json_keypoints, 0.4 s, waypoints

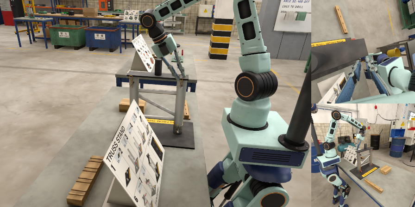R 296 -221 357, -51 -12 -85, -86 1 51, 19. Base. Camera 322 783 671, 7 -90 -42, -99 -10 4
{"arm": {"points": [357.2, -207.1, 459.2, 313.0, -221.4, 346.8, 279.5, -221.0, 366.8]}, "base": [0.0, 0.0, 0.000]}

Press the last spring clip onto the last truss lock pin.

{"arm": {"points": [356.5, -207.8, 440.7, 304.1, -221.9, 333.2, 286.9, -221.7, 343.4]}, "base": [0.0, -0.1, 0.000]}
